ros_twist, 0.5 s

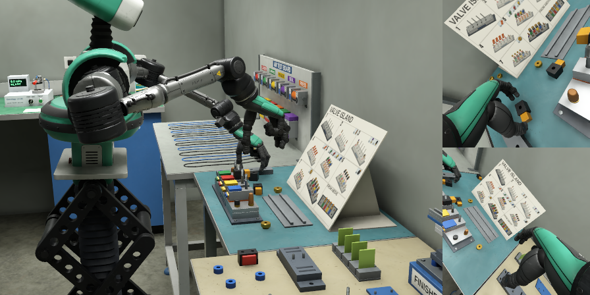R 399 -305 254, 1 -1 -100, 94 35 1, 82, tips 15 -2 124, 24 95 126, 7 95 125, -10 40 66, -21 39 59. L 486 209 49, 0 0 -100, -91 42 0, 57, tips 15 -11 124, 24 -83 125, 6 -83 125, -10 -40 66, -21 -39 60. Base. Camera 78 -1557 582, 16 95 -25, 98 -17 -2

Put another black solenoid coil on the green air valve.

right_twist: {linear: {x: 0.000, y: 0.000, z: 0.000}, angular: {x: 0.00, y: 0.00, z: 0.00}}
right_gripper: {position: 0.083}
right_thumb: {thumb_x: 0.000, thumb_y: 0.000, thumb_z: 0.000}
right_index: {index_x: 0.000, index_y: 0.000, index_z: 0.000}
right_middle: {middle_x: 0.000, middle_y: 0.000, middle_z: 0.000}
right_ring: {ring_x: 0.000, ring_y: 0.000, ring_z: 0.000}
right_little: {little_x: 0.000, little_y: 0.000, little_z: 0.000}
left_twist: {linear: {x: 0.000, y: 0.001, z: -0.037}, angular: {x: 0.00, y: 0.00, z: 0.00}}
left_gripper: {position: 0.057}
left_thumb: {thumb_x: 0.000, thumb_y: 0.000, thumb_z: 0.000}
left_index: {index_x: 0.000, index_y: 0.000, index_z: 0.000}
left_middle: {middle_x: 0.000, middle_y: 0.000, middle_z: 0.000}
left_ring: {ring_x: 0.000, ring_y: 0.000, ring_z: 0.000}
left_little: {little_x: 0.000, little_y: 0.000, little_z: 0.000}
cmd_vel: {linear: {x: 0.000, y: 0.000}, angular: {z: 0.000}}
